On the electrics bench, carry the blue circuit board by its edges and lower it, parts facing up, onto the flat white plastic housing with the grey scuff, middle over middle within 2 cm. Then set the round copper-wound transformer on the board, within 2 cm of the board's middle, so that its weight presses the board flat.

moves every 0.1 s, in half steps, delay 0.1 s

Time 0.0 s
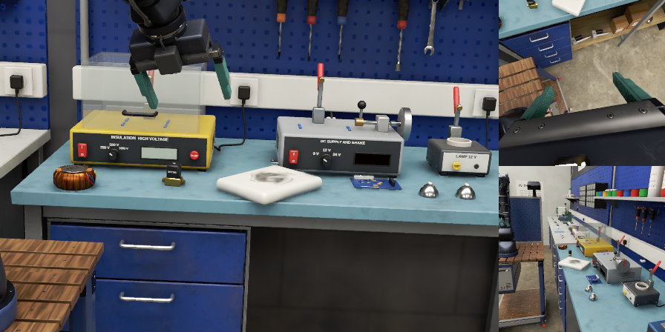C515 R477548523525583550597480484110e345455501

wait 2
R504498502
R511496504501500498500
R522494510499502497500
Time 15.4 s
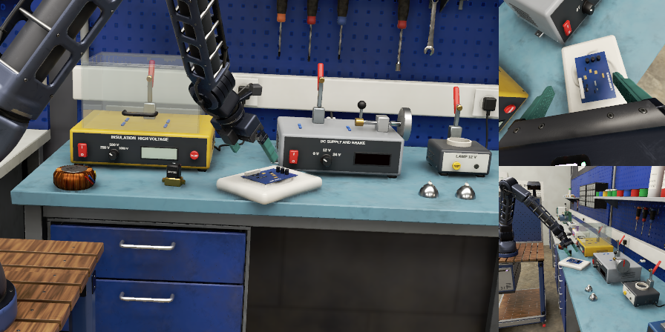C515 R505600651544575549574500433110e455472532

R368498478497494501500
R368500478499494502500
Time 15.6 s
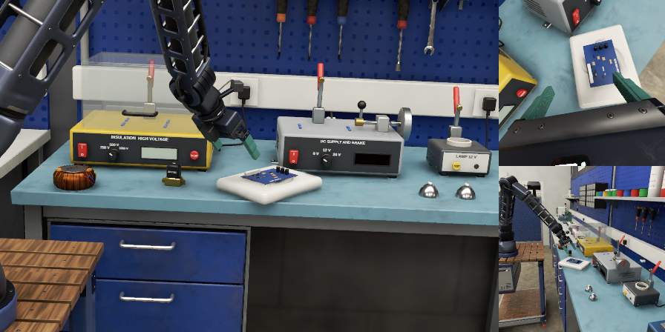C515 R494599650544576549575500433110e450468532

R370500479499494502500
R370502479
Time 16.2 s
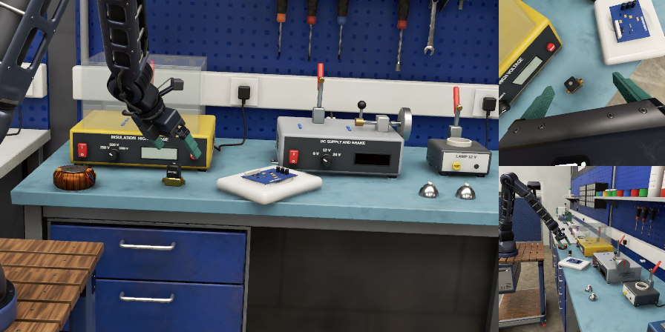C515 R460599645540577549577500437110e435461531

R369500481499494502500
R370500479499494502500
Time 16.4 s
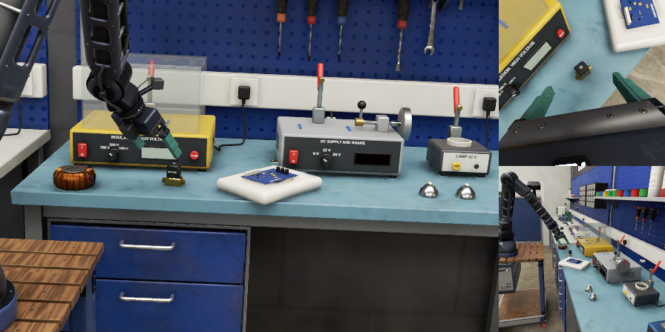C515 R448599643539577550578500438110e430459531

R370500479497494501500
R370500479
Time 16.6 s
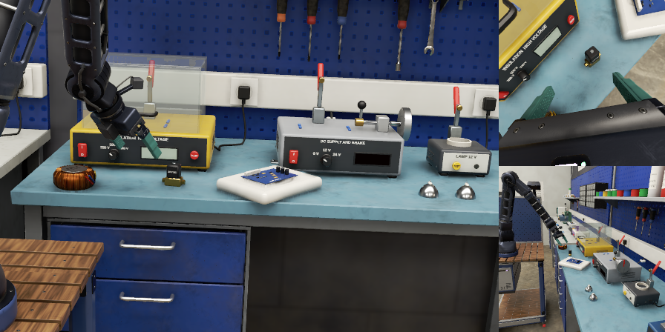C515 R437599641538577550580500439110e425458531

R370500479497496501500
R372504480498496504500
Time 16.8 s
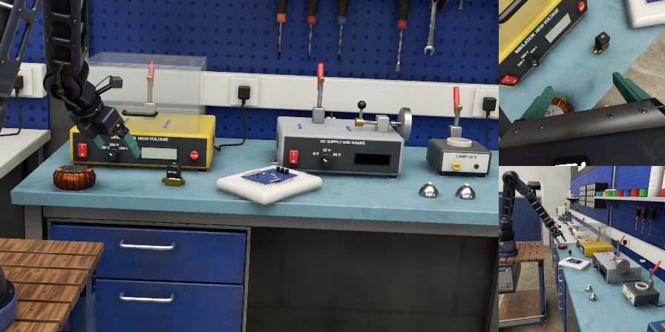C515 R426599640537578550580500441110e420456532

R381508485e480500523
R393514492499496502500e500510537
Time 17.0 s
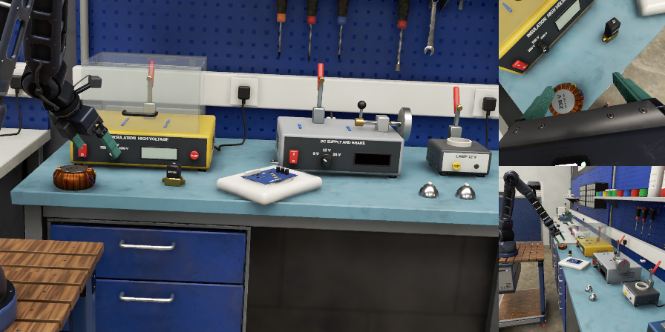C515 R414599638537578550581500441110e416456533

R423526499e521520553
R452530508
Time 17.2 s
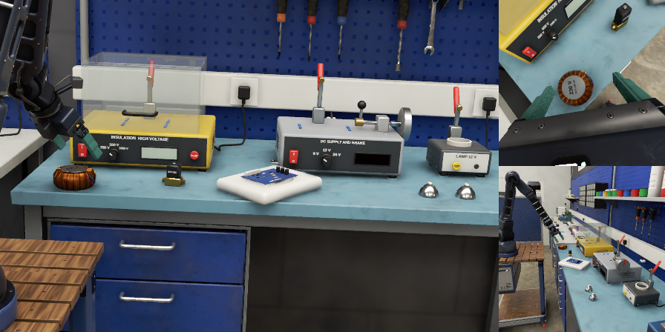C515 R407600637536579551581500442110e416456536

R481526510
hold
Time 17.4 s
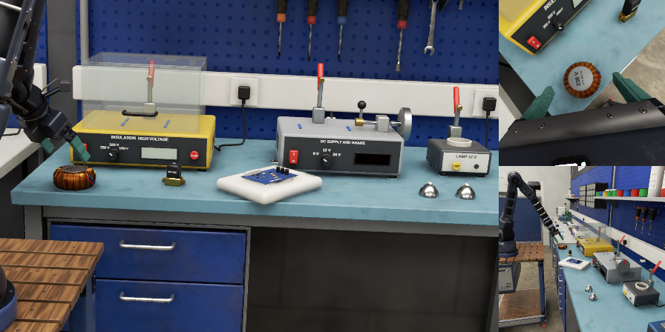C515 R400602637535579551582500443110e418458541

hold
hold
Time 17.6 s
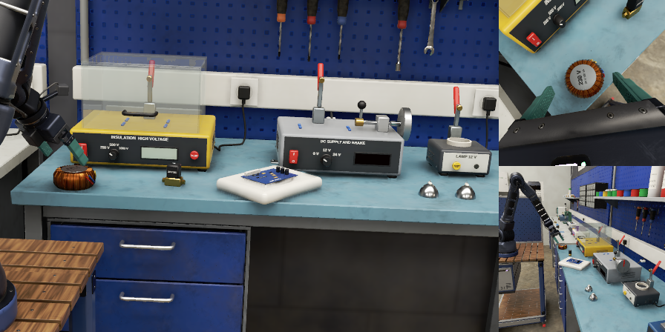C515 R399604638535579551582500443110e420459543

R507518508
R514536517
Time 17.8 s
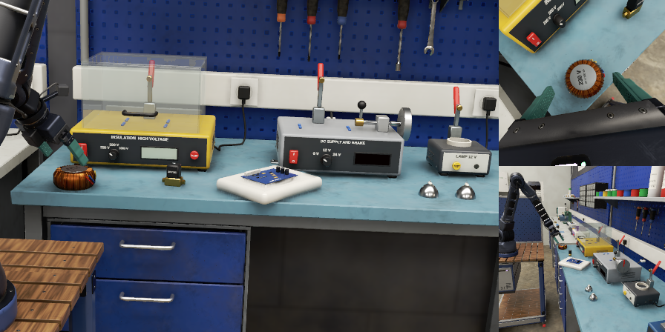C515 R399604638535579551582500443110e420459544

R521554525499498502500
R521556528
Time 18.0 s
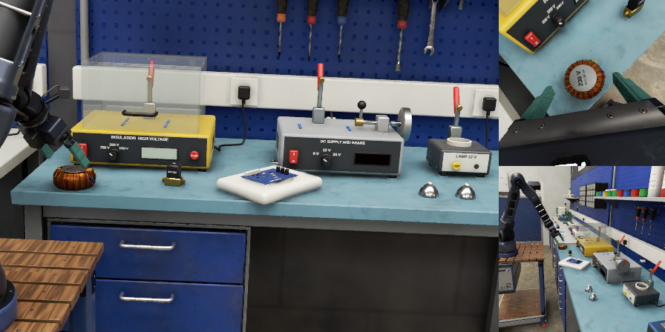C515 R400607639535579551582500443110e423461547

R518548526
R512534520500500500500
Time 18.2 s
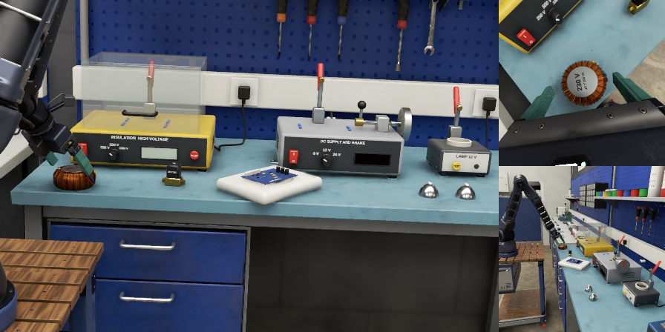C515 R401612642534579551582500443110e428465553

R506518510
hold
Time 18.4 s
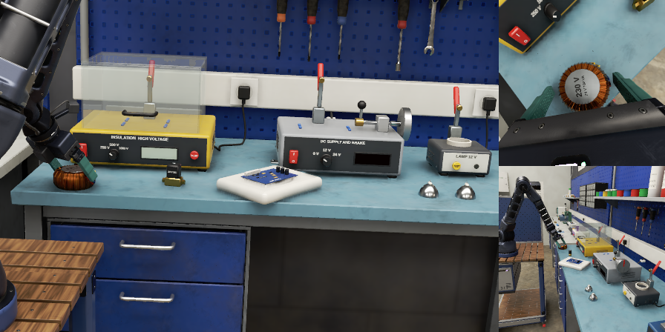C515 R403615644534579551583501444110e432469557

R500502500
hold
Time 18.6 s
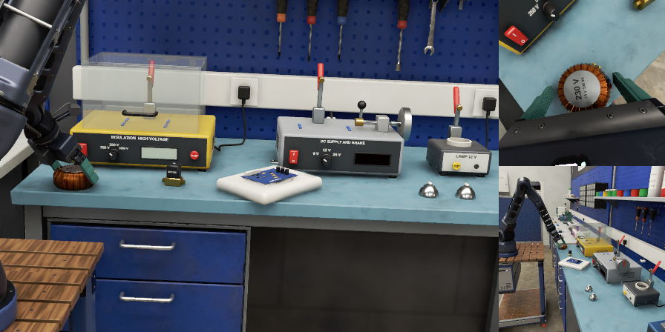C515 R403616644534579551582500443110e433470558

hold
R500500500500500500460
hold
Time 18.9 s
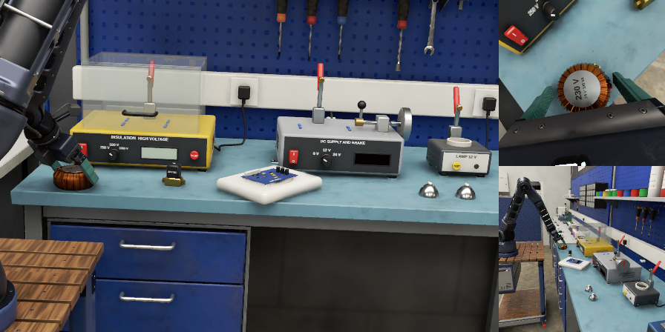C515 R403616644534579551582500443110e433470558

hold
hold
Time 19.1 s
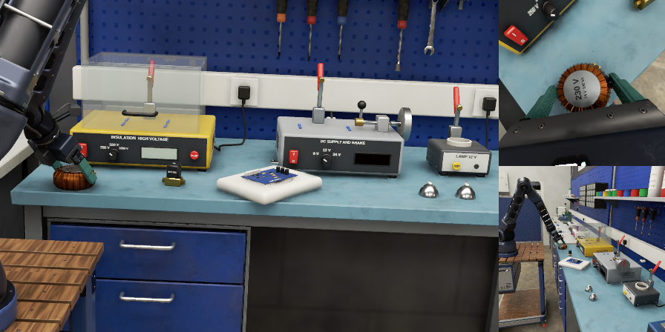C515 R403616644534579551582500443098e433470558

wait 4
R500486500
R500468500
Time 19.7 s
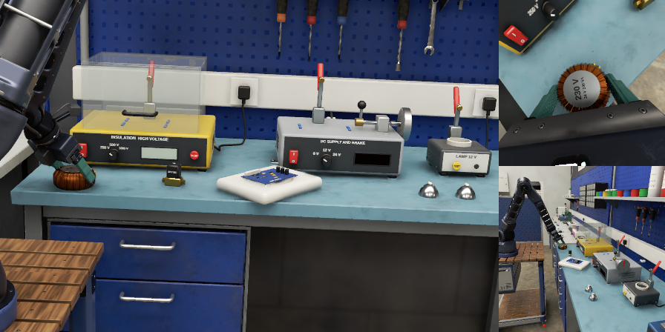C515 R403616644535579551582500443087e433470558

R504440500500504500500
R516416500501510498500
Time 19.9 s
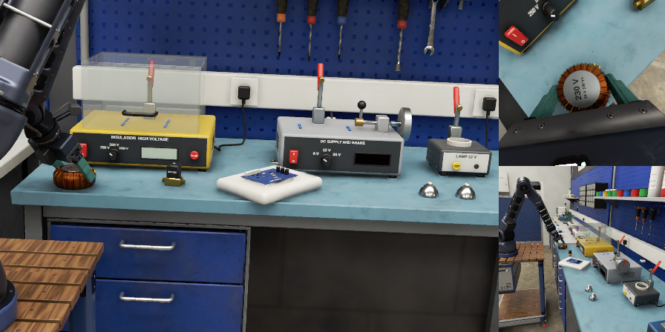C515 R403615644534579550582500443087e432469557

R541398500501516498500e439444403
R572398503501522498500e445450404
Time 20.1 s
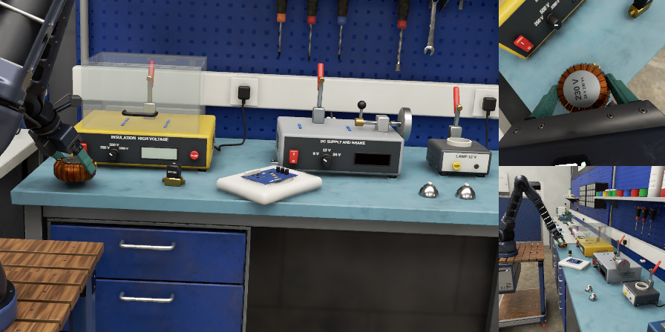C515 R404609644535580549581500442087e427464551

R603420504500528500500e469468426
R624450506500530500500e496486457
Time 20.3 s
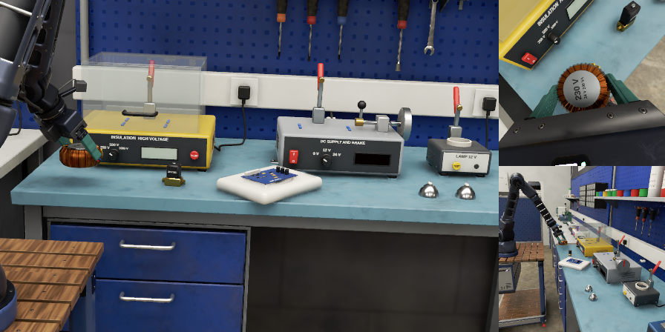C515 R409601644538579547578500437087e423460542

R636474506501532498500e520502484
R641486504503534499500e533510498
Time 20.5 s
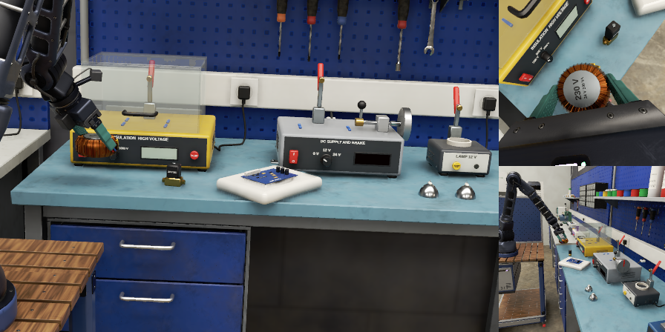C515 R419596645542580543571500430087e422458537

R641492504503536499500e540514506
R641492504500538500500e543518510
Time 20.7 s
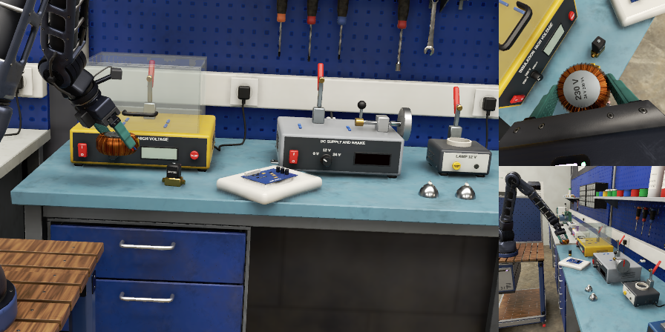C515 R431595645547579539564500423087e425459537

R640492503500538500500
R640492503500538500500
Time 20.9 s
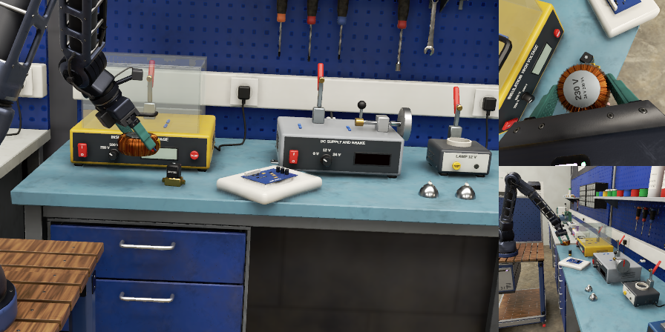C515 R444595645551579534555500417087e429460537

R640492503501538498500
R640492503501538498500
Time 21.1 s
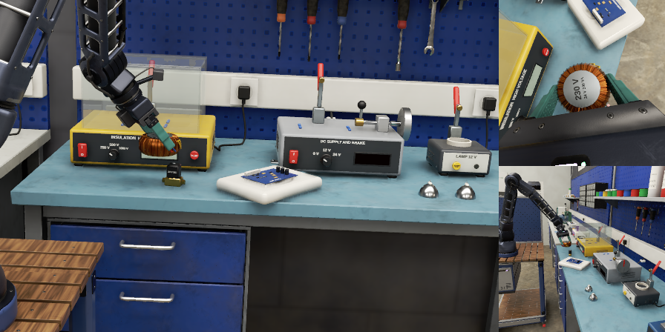C515 R456595646554580527545500411087e433462538

R640492503501536498500
R639492505501536498500
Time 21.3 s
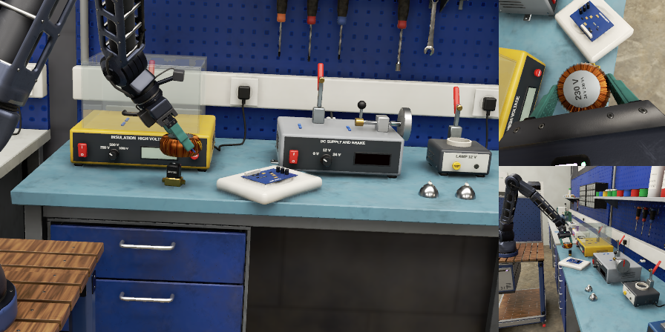C515 R465595646556580523537500407087e438465540

R639492505501534498500e561536517
R636492506501532498500
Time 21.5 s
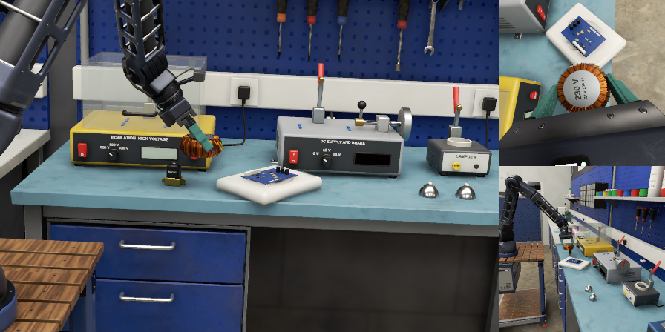C515 R481594646559579515525500403087e442467541

R625496504500526500500
R609500505500520500500
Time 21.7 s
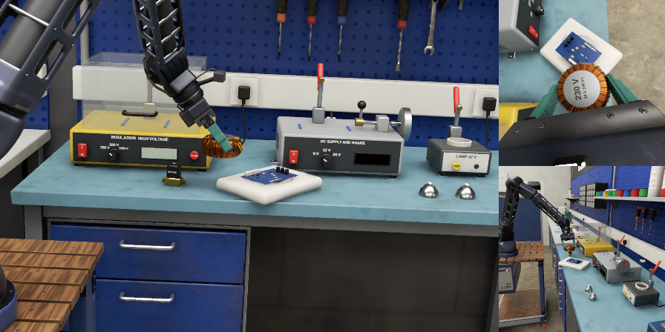C515 R493594646560579509515500401087e448471543

R582506504501516498500
R558510502
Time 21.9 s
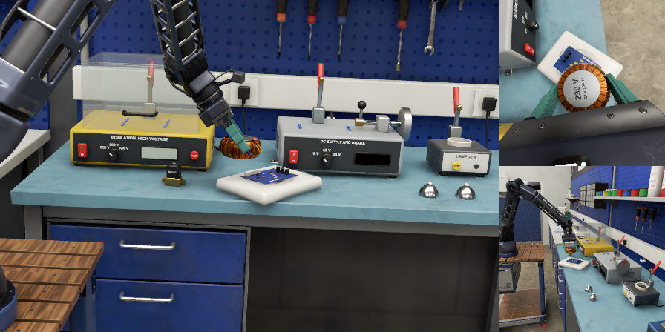C515 R503595647560580505508500400087e453474544

R529506502501506498500
hold
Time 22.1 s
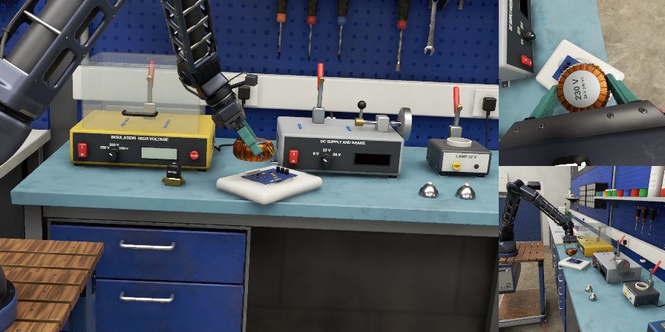C515 R509596647561579502504500400087e456476545

hold
hold
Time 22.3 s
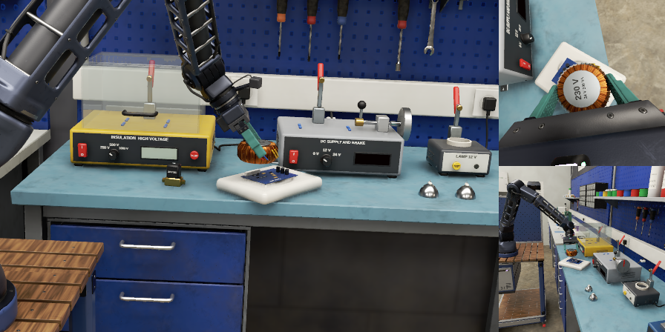C515 R511597647561579502503500400087e457477546

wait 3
R497492501
hold
hold
R513500500499498497500
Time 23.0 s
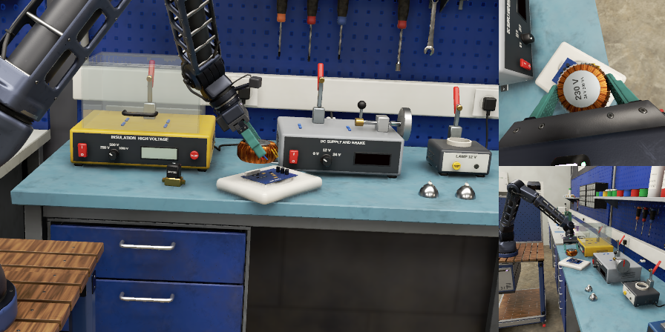C515 R510597647561579502503500400087e457477546

R530508500
R547520501
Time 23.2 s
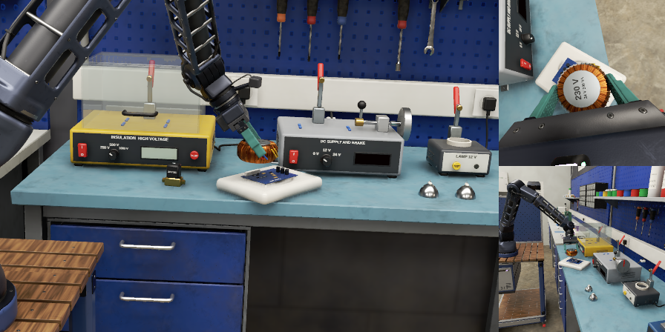C515 R511597647561579502503500400087e457477546

R549528502
R534536500
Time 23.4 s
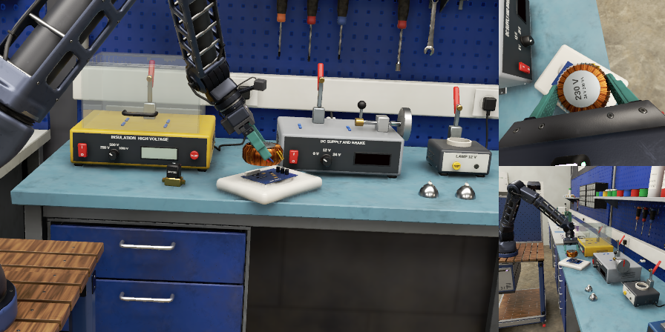C515 R515599647562579502504500400087e459479546

R516536500
R502528505
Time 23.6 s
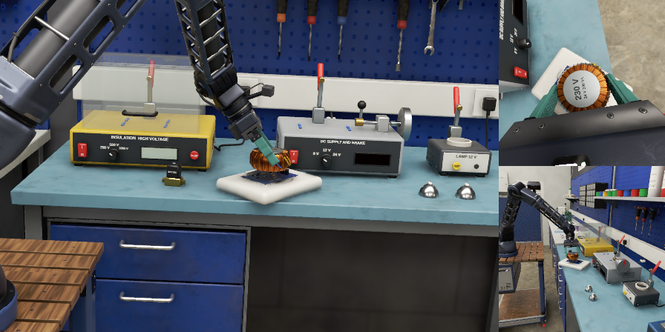C515 R519602647561579502504500400087e462481547

R499518511
R500508509
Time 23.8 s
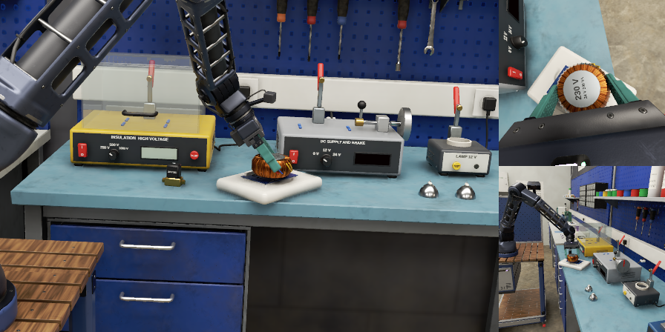C515 R519605647562579502504500400087e463483549

hold
R497498501
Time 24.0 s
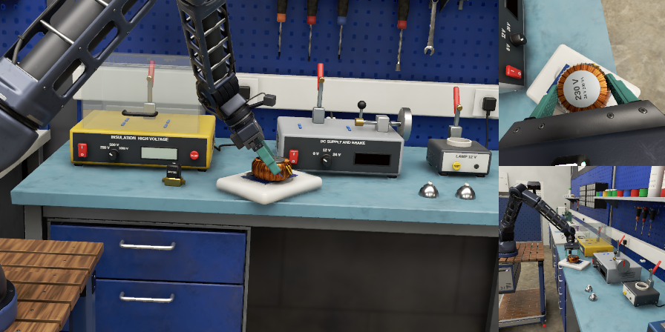C515 R520607648562579502504500400087e464484550

hold
hold
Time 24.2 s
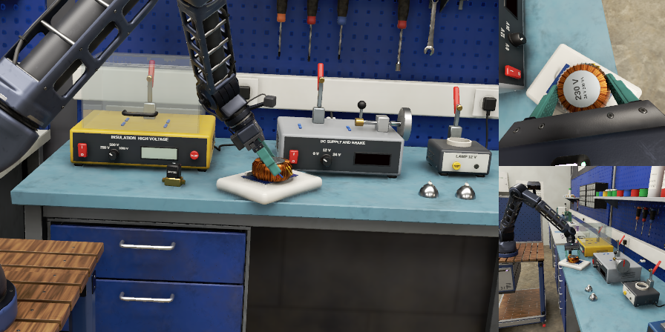C515 R520608648562579502504500400087e464484550

hold
R500500500500500500523
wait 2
